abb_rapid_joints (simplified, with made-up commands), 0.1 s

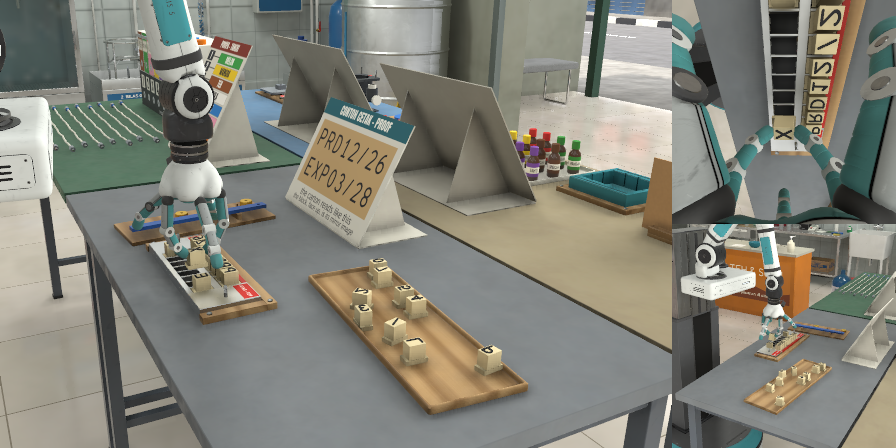R joints -16 29 140 4 12 59, 367 95 84, -1 1 -100, 69 -72 -1, 155, tips 0 -119 127, 112 -36 129, 13 16 148, -69 95 130, -20 -7 148. Torso joints 766. Base. Camera 198 -1053 530, 33 88 -34, 94 -34 0
MoveAbsJ [-16.4,28.6,139.8,3.7,12.1,59.2], v10, fine, tool0;
g_MoveTo 154.8;
Set_thumb [0.0,-118.8,126.9];
Set_index [111.8,-36.2,129.2];
Set_middle [12.5,16.0,148.2];
Set_ring [-68.7,94.8,129.5];
Set_little [-19.9,-7.1,148.2];
Set_torso [766.0];
Set_base [0.0,0.0,0.0];

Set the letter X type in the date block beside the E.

MoveAbsJ [-16.2,28.7,139.8,5.8,12.1,56.9], v100, fine, tool0;
g_MoveTo 153.9;
Set_thumb [0.0,-118.7,126.5];
Set_index [111.5,-36.4,129.5];
Set_middle [11.2,15.0,147.2];
Set_ring [-68.2,94.3,130.3];
Set_little [-17.9,-6.5,147.0];
